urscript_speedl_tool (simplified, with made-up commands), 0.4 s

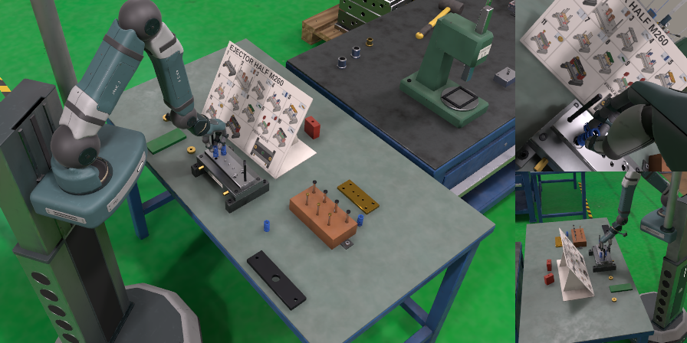R -145 1275 1329, 0 100 0, 72 0 70, 9, tips 15 34 125, 24 57 125, 6 58 126. Base. Camera 1411, 0 72 69, 100 1 0

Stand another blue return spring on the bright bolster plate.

speedl(in_tool([0.001, -0.001, 0.005, 0.01, -0.01, -0.02]), a=5)
rq_move(255)
set_thumb([0.000, 0.000, 0.000])
set_index([0.000, 0.000, 0.000])
set_middle([0.000, 0.000, 0.000])
set_base([0.000, 0.000, 0.000])
